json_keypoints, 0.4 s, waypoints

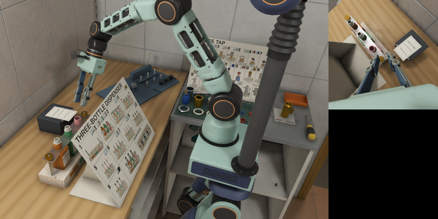R 591 33 1042, 15 42 -89, 93 -36 -1, 29. Base. Camera -11 902 1722, 23 -79 -57, -95 -32 7
{"arm": {"points": [573.5, -17.6, 1149.7, 568.6, 42.1, 1042.8, 614.4, 24.3, 1042.1]}, "base": [0.0, 0.0, 0.000]}

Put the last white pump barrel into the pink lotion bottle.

{"arm": {"points": [560.4, -155.9, 1150.7, 580.4, -98.0, 1044.7, 615.8, -132.0, 1044.1]}}
